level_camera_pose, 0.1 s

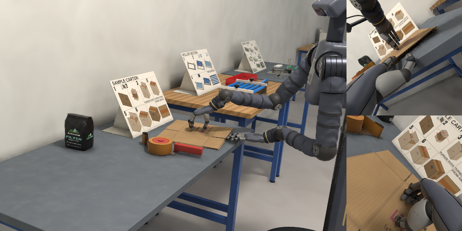R 171 636 2050, -10 99 1, -99 -10 8, 37, tips 14 22 124, 21 74 125, 4 74 125, -12 75 122, -27 77 109. L 399 709 1966, -42 90 15, 85 44 -30, 45, tips 73 -84 71, 27 -143 97, 3 -144 110, -18 -145 97, -38 -123 85. Base. Camera 1446, 2 27 96, 100 -7 0
R543659762490599501401490508037t500500500i500500500m500500500r500500500l500500500 L600677742458590515585544470045t500500500i500500500m500500500r500500500l500500500 B500500500

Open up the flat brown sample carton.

R543661762490599501401490508041t502496501 L599677742459590515585544470048t499500500m503493494
